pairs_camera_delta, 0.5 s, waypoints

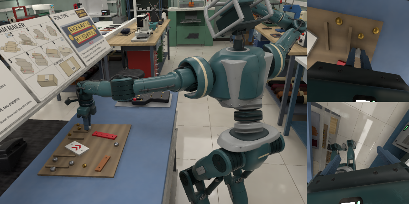R 524 -360 1464, 5 90 43, 90 -23 38, 110. L -326 120 1234, -6 90 43, 16 -41 90, 16. Base. Camera 646, -5 -90 -43

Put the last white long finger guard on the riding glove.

R: position x=+0 y=+0 z=+0 | L: position x=+41 y=-67 z=+18 rotation rx=+0.0 ry=-0.5 rz=-0.1 grip=-9 | base forward=+0 left=+0 turn_left=+0.0
